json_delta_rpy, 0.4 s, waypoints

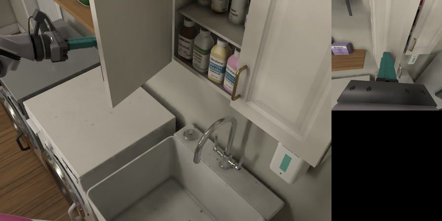R 392 464 696, 82 53 -20, 54 -84 0, 0. Camera 638 -260 1204, -6 69 -72, 100 9 0

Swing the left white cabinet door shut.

{"arm": {"position": {"x": 77.1, "y": -36.5, "z": -0.1}, "rotation": {"roll": 0.4, "pitch": -0.3, "yaw": 1.0}, "grip": 0.01}}
